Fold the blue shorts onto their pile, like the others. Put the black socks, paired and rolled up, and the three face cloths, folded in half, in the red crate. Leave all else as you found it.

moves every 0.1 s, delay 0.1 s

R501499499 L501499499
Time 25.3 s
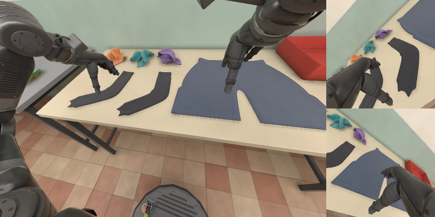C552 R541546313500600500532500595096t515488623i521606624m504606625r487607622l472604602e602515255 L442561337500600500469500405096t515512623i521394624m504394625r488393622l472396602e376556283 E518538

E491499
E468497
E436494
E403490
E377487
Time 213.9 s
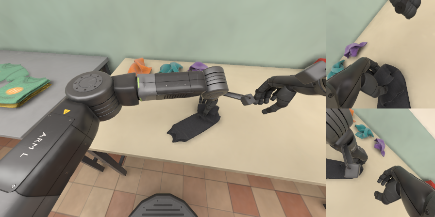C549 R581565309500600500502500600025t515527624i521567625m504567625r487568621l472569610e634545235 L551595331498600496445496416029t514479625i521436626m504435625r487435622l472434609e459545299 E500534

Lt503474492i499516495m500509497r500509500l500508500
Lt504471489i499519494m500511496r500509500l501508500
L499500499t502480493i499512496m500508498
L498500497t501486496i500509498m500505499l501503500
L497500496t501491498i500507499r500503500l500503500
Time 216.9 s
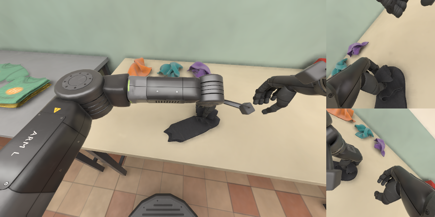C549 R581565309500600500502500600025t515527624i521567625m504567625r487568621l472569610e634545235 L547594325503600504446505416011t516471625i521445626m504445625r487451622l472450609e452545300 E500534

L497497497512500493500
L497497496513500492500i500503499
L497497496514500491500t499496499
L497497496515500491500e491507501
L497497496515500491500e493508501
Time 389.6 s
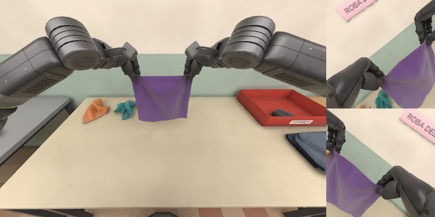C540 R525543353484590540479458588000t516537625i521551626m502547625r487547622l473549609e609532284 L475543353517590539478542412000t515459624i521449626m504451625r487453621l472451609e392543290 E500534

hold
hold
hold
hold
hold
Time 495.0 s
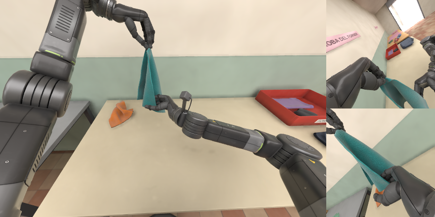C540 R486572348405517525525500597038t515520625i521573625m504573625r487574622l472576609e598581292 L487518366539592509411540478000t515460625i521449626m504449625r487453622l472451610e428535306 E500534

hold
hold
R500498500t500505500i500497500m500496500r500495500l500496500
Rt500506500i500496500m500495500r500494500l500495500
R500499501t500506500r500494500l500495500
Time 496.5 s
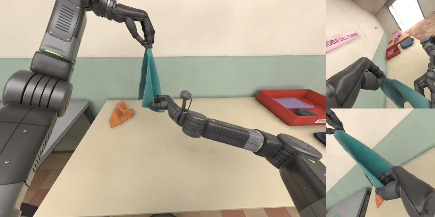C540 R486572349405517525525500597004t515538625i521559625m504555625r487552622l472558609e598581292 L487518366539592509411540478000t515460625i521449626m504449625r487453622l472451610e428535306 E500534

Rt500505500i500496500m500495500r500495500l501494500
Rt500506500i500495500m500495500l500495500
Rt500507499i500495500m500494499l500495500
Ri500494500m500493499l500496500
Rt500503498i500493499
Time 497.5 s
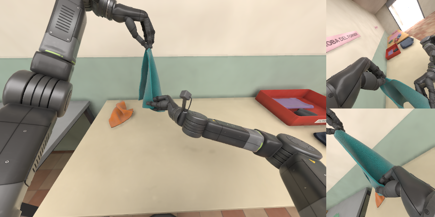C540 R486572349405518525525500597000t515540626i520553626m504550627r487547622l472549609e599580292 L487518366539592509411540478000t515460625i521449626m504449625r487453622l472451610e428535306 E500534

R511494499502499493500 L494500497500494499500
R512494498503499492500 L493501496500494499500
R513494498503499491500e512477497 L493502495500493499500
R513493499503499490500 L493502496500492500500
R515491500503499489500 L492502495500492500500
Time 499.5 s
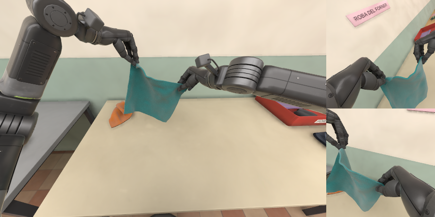C540 R520552351454583532496463593000t516541625i522554626m504550626r487547622l472549609e615535279 L473531358527590534452543424000t515460625i521449626m504448626r487453622l472451610e399553297 E500534

R509484501504499486500 L499510493499490500500
R508484501504499487500 L500510494499490499500
R507485501504499488500 L501509494500491499500
R506486501504499489500 L501508494500492500500
R505486501503499490500 L501508494500492500500
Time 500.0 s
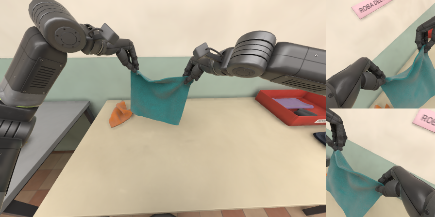C540 R525545352473589537485458590000t517541625i522554626m504550626r487547622l472549609e613527278 L473537355522590537465543416000t515460625i521449626m504448626r487453622l472451610e397554296 E500534

R504487500503499490500 L501507494500492500500
R503488500502499491500 L501507494500493500500
R503490500502499493500 L502506495500494499500
R502493500502499495500 L502504496
R501496500 L501501498
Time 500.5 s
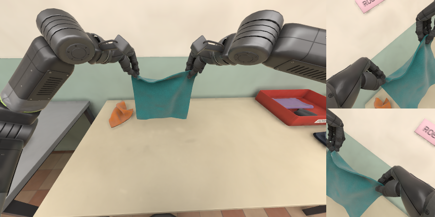C540 R527540353484590539478458588000t517542625i522554626m504550626r487547622l472549609e611523278 L474540353519590539474543413000t515460625i521449626m504448626r487453622l472451610e398555296 E500534

hold
hold
hold
hold
hold
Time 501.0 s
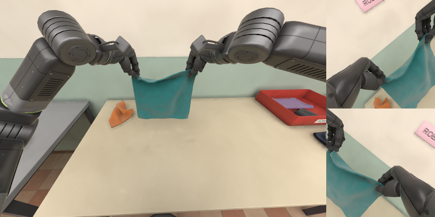C540 R527540353484590539478458588000t517542625i522554626m504550626r487547622l472549609e610523278 L474540353519590539474543413000t515460625i521449626m504448626r487453622l472451610e398555296 E500534

L500499498
L501499498
L500499498500499500500
L500499499
hold
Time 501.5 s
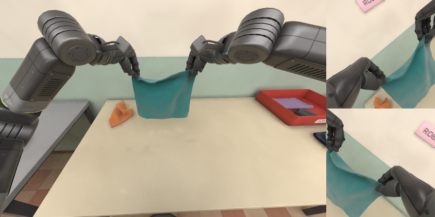C540 R527540353484590539478458588000t517542625i522554626m504550626r487547622l472549609e610523278 L474540353519590539475543413000t515460625i521449626m504448626r487453622l472451610e398555296 E500534

hold
hold
hold
B500498500
B500495500
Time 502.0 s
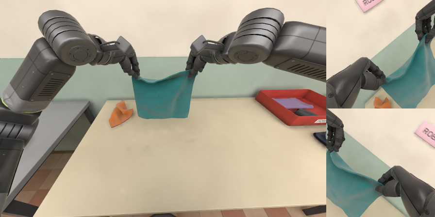C540 R527540353484590539478458588000t517542625i522554626m504550626r487547622l472549609e611523278 L474540353519590539475543413000t515460625i521449626m504448626r487453622l472451610e398555296 E500534

B500490500
B500486501
B499481501
B499477501
B500473501
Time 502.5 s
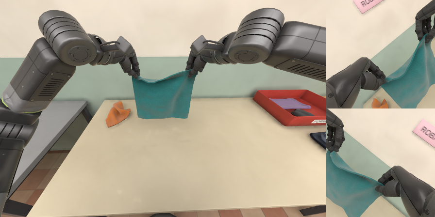C540 R527540353484590539478458588000t517542625i522554626m504550626r487547622l472549609e611523278 L474540353519590539475543413000t515460625i521449626m504448626r487453622l472451610e399555296 E500534

B500469501
B499464501
B499461501
B499458502
B499454502
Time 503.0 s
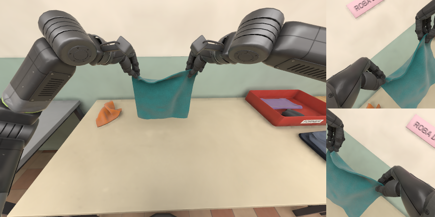C540 R527540353484590539478458588000t517542625i522554626m504550626r487547622l472549609e608523278 L474540353519590539475543413000t515460625i521449626m504448626r487453622l472451610e396555297 E500534

B499451502
B499447502
B499444502
B499441502
B499440502
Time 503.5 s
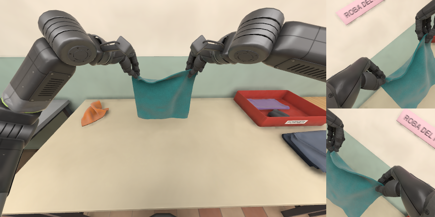C540 R527540353484590539478458588000t517541625i522554626m504550626r487547622l472549609e611523278 L474540353519590539475543413000t515460625i521449626m504448626r487453622l472451610e398555296 E500534

B499438502
B499435502
B498434503
B498432503
B499431503
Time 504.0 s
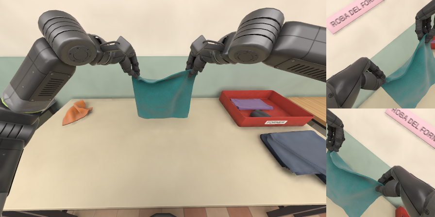C540 R527540353484590539478458588000t517541625i522554626m504550626r487547622l472549609e607523278 L474540353519590539475543413000t515460625i521449626m504448626r487453622l472451610e394555297 E500534

B499430502
B499431502
B499429503
B498429503
B498429503
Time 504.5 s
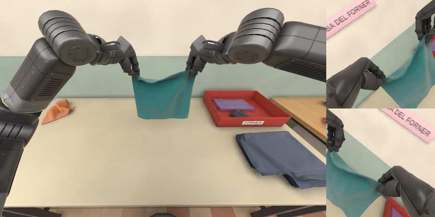C540 R527540353484590539478458588000t517541625i522554626m504550626r487547622l472549609e611523278 L474540353519590539475543413000t515460625i521449626m504448626r487453622l472451610e398555296 E500534

B499431502
B499432502
B499433502
B499435503
B499435503
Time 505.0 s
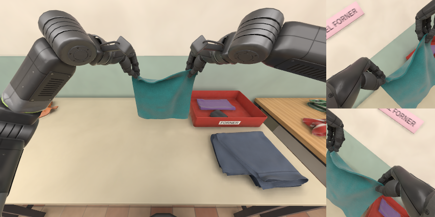C540 R527540353484590539478458588000t517541625i522554626m504550626r487547622l472549609e607523278 L474540353519590539475543413000t515460625i521449626m504448626r487453622l472451610e395555296 E500534

B498439502
B498441502
L497499498500500500500 B499442502
B499445502
B499448502
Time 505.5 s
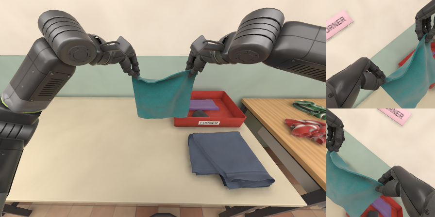C540 R527540353483590539478458588000t517541625i522554626m504550626r487547622l472549609e607523278 L474540353519590539474542413000t515460625i521449626m504448626r487453622l472451610e395555296 E500534

B499452502
B499455502
B499458502
B500462501
B500465501
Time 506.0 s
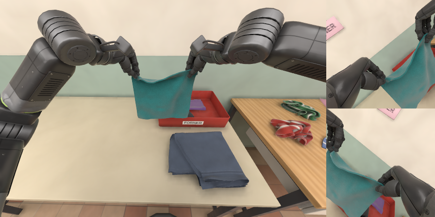C540 R527540353484590539478458588000t517542625i522554626m504550626r487547622l472549609e610523278 L474540353519590539474543413000t515460625i521449626m504448626r487453622l472451610e398555296 E500534

B499470501
L499499499 B499474501
B500478501
B500483501
B500487500
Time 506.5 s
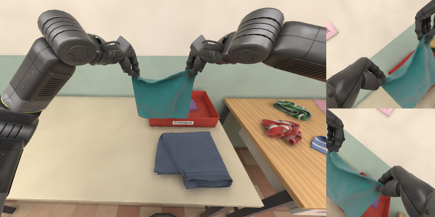C540 R527540353483590539478458588000t517542625i522554626m504550626r487547622l472549609e610523278 L474540353519590539474542413000t515460625i521449626m504448626r487453622l472451610e397555296 E500534

B500491500
B500495500
hold
hold
hold
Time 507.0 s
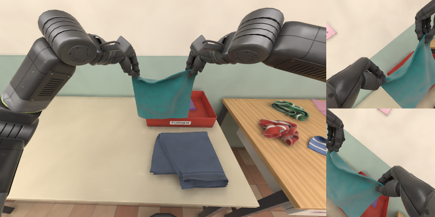C540 R527540353484590539478458588000t517542625i522554626m504550626r487547622l472549609e610523278 L474540353519590539475542413000t515460625i521449626m504448626r487453622l472451610e398555296 E500534

hold
hold
hold
B500497500
B501486498
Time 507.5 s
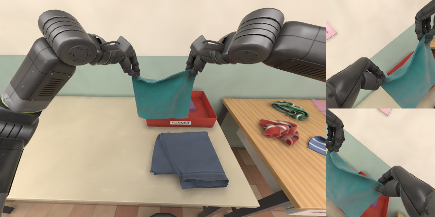C540 R527540353484590539478458588000t517542625i522554626m504550626r487547622l472549609e611523278 L474540353519590539475543413000t515460625i521449626m504448626r487453622l472451610e398555296 E500534

B502471496
B502459494
B502455493
B503460494
B502471496
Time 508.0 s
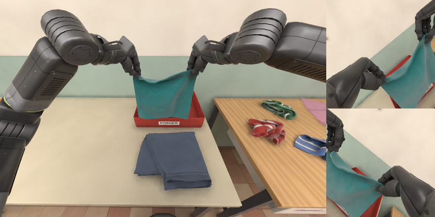C540 R527540353483590539479458588000t517542625i522554626m504550626r487547622l472549609e606523278 L474540353518590539474542413000t515460625i521449626m504448626r487453622l472451610e394555296 E500534

B501486499
hold
hold
hold
hold
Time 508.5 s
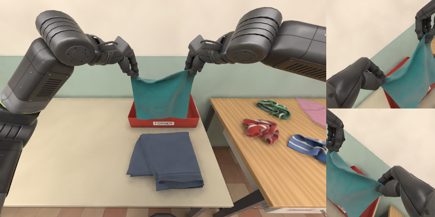C540 R527540353484590540478458588000t517542625i522554626m504550626r487547622l472549609e612523278 L474540353519590539475543413000t515460625i521449626m504448626r487453622l472451610e399555296 E500534

hold
hold
hold
hold
hold
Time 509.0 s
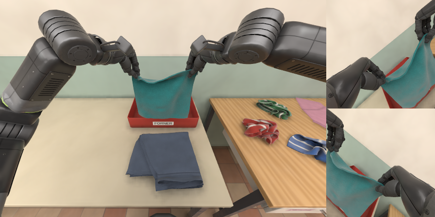C540 R527540353484590539478458588000t517542625i522554626m504550626r487547622l472549609e610523278 L474540353519590539475542413000t515460625i521449626m504448626r487453622l472451610e398555296 E500534

hold
hold
hold
hold
hold
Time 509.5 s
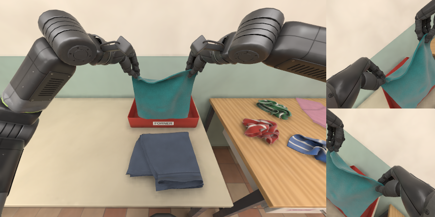C540 R527540353484590539478458588000t517542625i522554626m504550626r487547622l472549609e610523278 L474540353519590539474542413000t515460625i521449626m504448626r487453622l472451610e398555296 E500534

hold
hold
hold
hold
hold
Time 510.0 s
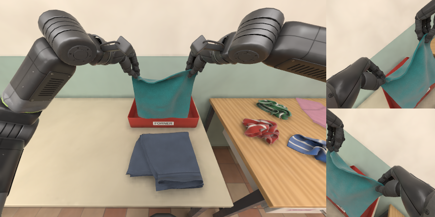C540 R527540353484590539478458588000t517542625i522554626m504550626r487547622l472549609e610523278 L474540353519590539475542413000t515460625i521449626m504448626r487453622l472451610e398555296 E500534

hold
hold
hold
hold
hold
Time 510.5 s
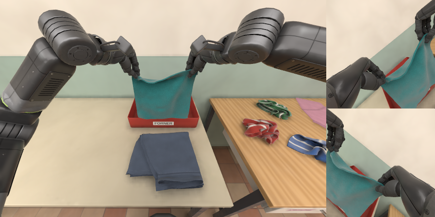C540 R527540353484590539478458588000t517542625i522554626m504550626r487547622l472549609e610523278 L474540353519590539475542413000t515460625i521449626m504448626r487453622l472451610e398555296 E500534

hold
hold
hold
hold
Le497495498
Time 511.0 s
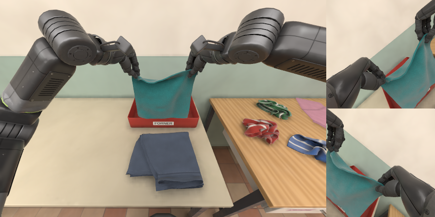C540 R527540353484590539478458588000t517542625i522554626m504550626r487547622l472549609e610523278 L474540353519590539474542413000t515460625i521449626m504448626r487453622l472451610e398555296 E500534

Le491485493
Le486476488
L500498498e484472485
Le488472486
Le490472486
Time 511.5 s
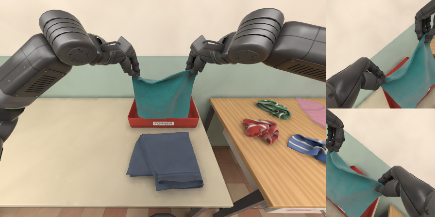C540 R527540353484590539478458588000t517542625i522554626m504550626r487547622l472549609e610523278 L474540353518590539475542413000t515460625i521449626m504448626r487453622l472451610e392544291 E500534

Le492473485
Le493473485
Le494474485
Le497475486
Le498475486
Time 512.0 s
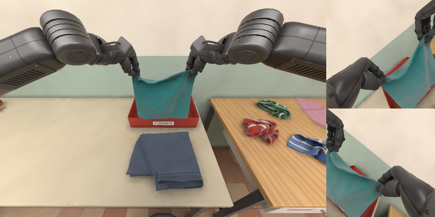C540 R527540353484590539478458588000t517542625i522554626m504550626r487547622l472549609e610523278 L474540353519590539475543413000t515460625i521449626m504448626r487453622l472451610e389530283 E500534

hold
hold
hold
hold
hold
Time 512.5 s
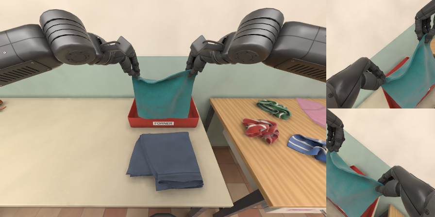C540 R527540353484590539478458588000t517542625i522554626m504550626r487547622l472549609e610523278 L474540353519590539475542413000t515460625i521449626m504448626r487453622l472451610e388526281 E500534

hold
hold
R500498506501500500500 L500498506501500500500
R501498514502500500500 L500498515502499500500
R501499521502501500500 L500499521502499500500
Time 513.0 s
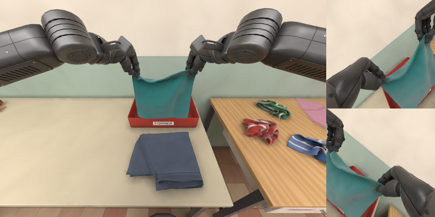C540 R527540357484590541478456587000t517542625i522554626m504550626r487547622l472549609e610523279 L474540357518590540475544414000t515460625i521449626m504448626r487453622l472451610e389527283 E500534

R501498524503501501500 L500498524503499499500
R501497527503501501500 L500497527503499499500e509499508
R501497528503500501500 L500496529504499499500
R501497530504501500500 L500497531504499500500
R502497533505501501500e488502511 L499498533504499500500
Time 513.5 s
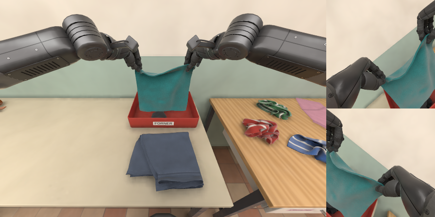C540 R528539371483588545480452586000t517542625i522554626m504550626r487547622l472549609e605525284 L474539371519588544477548415000t515460625i521449626m504448626r487453622l472451610e394527287 E500534

R501497535504501501500 L500497535504499499500
R501497536504501501500 L500496536504499499500
R501496536505501501500 L500496537505498499500
R502496535505501501500 L500496536505498499500e519501513
R501496535505501501500 L500497535505499499500m501511494
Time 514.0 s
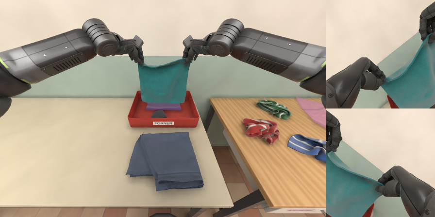C540 R529538392483584552482446582000t517542625i522554626m504550626r487547622l472549609e597527291 L475538393519584551479554419000t515460625i521449626m504448626r487453622l472451610e403530294 E500534

R501497534504501501500 L500496534505499499500
R501497532504501500500 L500498532504498499500
R501497530504501500500e478503512 L500497531504498499500
R501497527504501501500 L500497528504499500500
R501497524504501501500 L500497524504499500500
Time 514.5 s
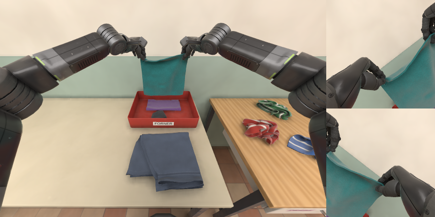C540 R529537409483581557484441579000t517542625i522555626m504550626r487547622l472549609e587530298 L475537410519580556481559422000t516460625i521449626m505448626r487453622l472451610e415532301 E500534

R501497521 L500496520503499499500
R501497517503501500500 L500497517502499499500
R500498509 L499498510
R500499502
L500498498501500500500
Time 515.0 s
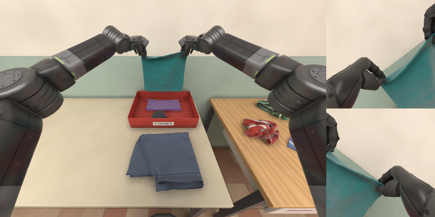C540 R529537415483579559484439577000t517542625i522555626m504550626r487547622l472549609e580531301 L475537416519579558482561423000t516460625i521449626m505448626r487453622l472451610e422533303 E500534

hold
L500499498501500500500
hold
hold
R500500498 L500500498
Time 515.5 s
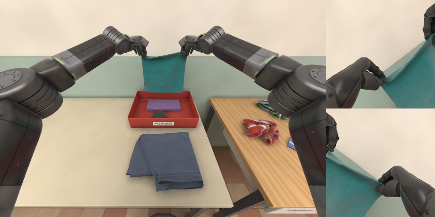C540 R530537415483579559485438577000t517542625i522555626m504550626r487547622l472549609e580532301 L475537416519579559482562423000t516460625i522449626m505448626r487453622l472451610e421534303 E500534

R499505499e499517505 L500505499e503515504
R500514500499500500500e500534510 L500514500e502532510
R500525501e501546513 L500525501499500500500e501545512
R500529502e502549512 L500529502e500548512
R500526500e502545511 L500526500e499544511
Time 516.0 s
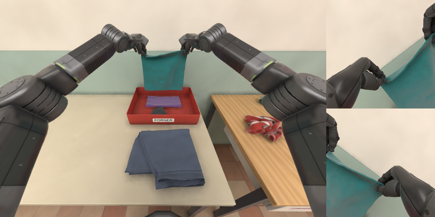C541 R529539412483579558485439578000t517542625i522555626m504550626r487547622l472549609e581540301 L475539413519579558482561423000t516460625i522449626m505448626r487453622l472451610e421542304 E500534

R500521498e502539510 L500521498500500500500e499538509
R500518497e501535509 L500518497e500534509
R500518498e499533509 L500517498e501532509
R500516499e499530509 L500516499e501530509
R499518499e499532510 L500517499e502532510
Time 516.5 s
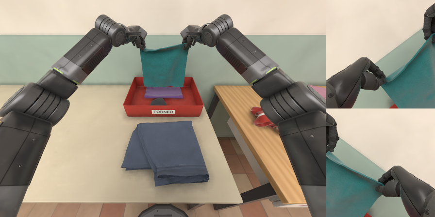C545 R529537405483579559485439578000t517542625i522555626m504550626r487547622l472549609e582547299 L475537406519579558482561423000t516460625i522449626m505448626r487453622l472451610e420548301 E500534

R500518499e498535511 L500518499e502535510
R500518498e497537511 L500518498e503536511
R500514497e495537512 L501514497e504536511
R500507496e493534513 L501508496501500500500e507533513
R500500495501500500500e491524510 L500500496e509523509
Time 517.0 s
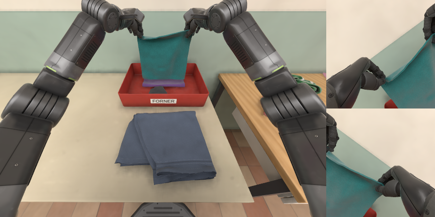C549 R529530395483579559485439578000t517542625i522555626m504550626r487547622l472549609e581549295 L475530396519579558482561423000t516460625i522449626m505448626r487453622l472451610e420549297 E500534

R499495496e493511504 L500495496501500500500e507511504
hold
hold
hold
L500502501
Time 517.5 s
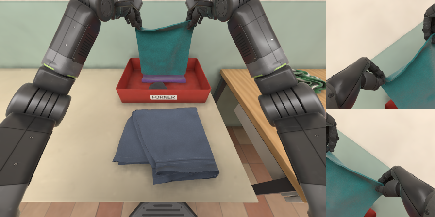C549 R529528394483579559485438577000t517542625i522555626m504550626r487547622l472549609e580551296 L474528395519579559482562423000t516460625i522449626m505448626r487453622l472451610e422552298 E500534

hold
R500499499 L500499500
R500499502501500500500 L500499502501500500500
R500500506 L500500506502500500500
R500501510502500501500 L500502510502500499500
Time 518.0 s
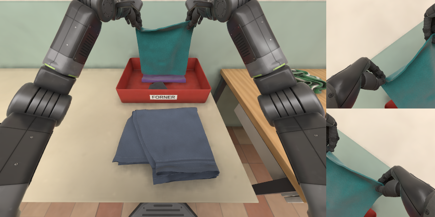C549 R529529396483578560485438577000t517542625i522555626m504550626r487547622l472549609e579551296 L475528397519578560482563424000t516460625i522449626m505448626r487453622l472451610e423552298 E500534

R500501512503500501500 L499502512502499499500
R501501513503500501500 L499501513503499499500
R500501514503500500500 L500500514503500500500
R500500515503500500500 L500501515503500500500
R500501515503500501500 L500501515503500499500
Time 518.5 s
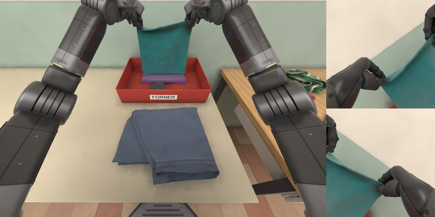C549 R530530405482575564485434574000t517542625i522555626m504550626r487547622l472549609e575550297 L474530406519575563483566427000t515460625i522449626m505448626r487453622l472451610e427551299 E500534

R500501515503500501500 L500501515503500499500
R500501516503500501500 L499501515503500499500
R500501515503500501500 L499501515503500499500
R500501514503500500500 L500501514503500499500
R500501512503500500500 L500501513503499500500
